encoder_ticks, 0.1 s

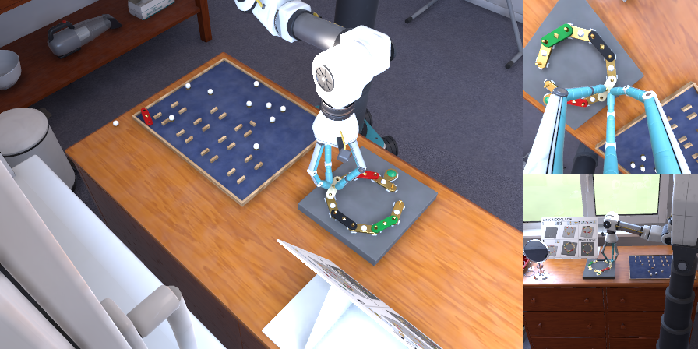R joints 10 23 -8 96 24 -100 150, 488 -366 46, 3 0 -100, -77 -63 -3, 5, tips 0 -18 199, 4 3 199, -4 3 199. Torso joints 548. Base. Camera 998 -736 837, -58 24 -78, 42 91 -3
2166,2305,1956,3135,2319,906,3759,5,0,-18,199,4,3,199,-4,3,199,548,0,0,2048

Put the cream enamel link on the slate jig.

2165,2305,1955,3129,2318,913,3757,2,0,-11,197,-3,-1,195,3,-1,195,548,0,0,2048
